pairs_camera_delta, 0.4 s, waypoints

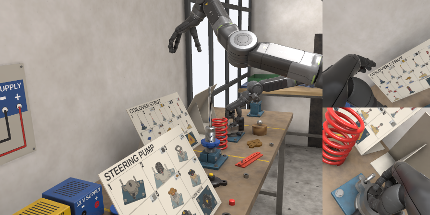R 382 85 1652, -4 97 23, -100 -5 7, 7, tips 15 31 124, 16 62 125, 6 44 70, -10 41 63, -21 39 57. L 106 -245 1295, 5 97 23, 88 7 -47, 96, tips 15 12 123, 21 -106 124, 4 -106 125, -13 -107 122, -28 -104 102. Base. Camera 567, -5 -97 -23

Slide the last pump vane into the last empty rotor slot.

R: position x=-12 y=-46 z=-21 grip=-1 thumb thumb_x=+0 thumb_y=+2 thumb_z=+0 index index_x=+0 index_y=-3 index_z=-1 middle middle_x=+0 middle_y=+0 middle_z=+3 ring ring_x=+0 ring_y=+0 ring_z=+2 little little_x=+0 little_y=+0 little_z=+1 | L: position x=+0 y=+0 z=+0 rotation rx=+0.0 ry=+0.0 rz=-0.1 | base forward=+0 left=+0 turn_left=+0.0
